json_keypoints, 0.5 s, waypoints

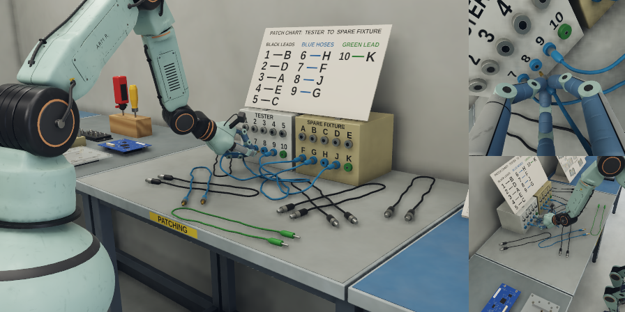R 618 109 58, 84 -14 -52, -54 -21 -82, 6, tips 0 -9 146, 12 3 145, -11 4 145. Base. Camera -370 -846 415, 67 69 -26, 71 -70 -4
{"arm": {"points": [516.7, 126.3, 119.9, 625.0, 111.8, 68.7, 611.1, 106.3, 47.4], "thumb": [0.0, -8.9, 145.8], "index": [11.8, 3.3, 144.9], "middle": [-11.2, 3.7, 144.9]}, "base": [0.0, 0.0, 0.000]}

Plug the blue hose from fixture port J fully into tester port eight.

{"arm": {"points": [520.2, 125.1, 118.3, 627.0, 110.1, 64.9, 616.4, 105.9, 48.5], "thumb": [0.0, -15.0, 147.6], "index": [0.9, 1.3, 139.9], "middle": [-0.3, 1.3, 139.8]}, "base": [0.1, 0.0, 0.000]}
